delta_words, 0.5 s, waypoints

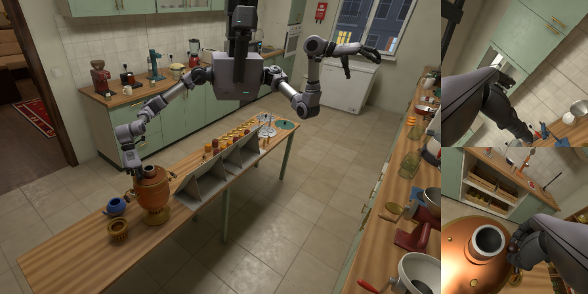R -376 784 900, -1 100 1, 48 1 -88, 18, tips 15 33 124, 22 68 125, 5 65 124, -11 40 60, -27 38 55. L 587 249 981, 69 69 -21, -56 69 45, 96, tips 15 12 123, 26 -105 124, 5 -106 125, -16 -106 122, -40 -102 103. Base. Camera 1117, 2 55 83, 100 -4 0

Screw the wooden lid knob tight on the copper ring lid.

R right 2 near 2 tipnear 1 cw 31 close 1t501500500i500501500m500501500r500500499l500500500 L right 0 tipaway 0 B500500500
